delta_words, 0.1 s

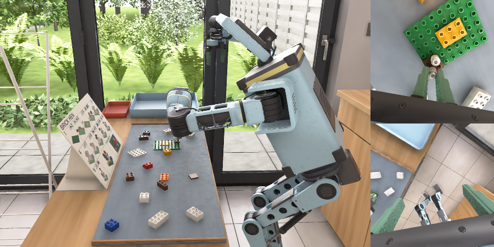R 170 335 1807, 0 100 0, 70 0 71, 110. L -34 641 1478, -7 99 -8, -75 0 66, 14. Base. Camera 1446, 0 36 93, 100 0 0

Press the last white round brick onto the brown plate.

R right 0 L left 2 down 1 close 7 B500500500
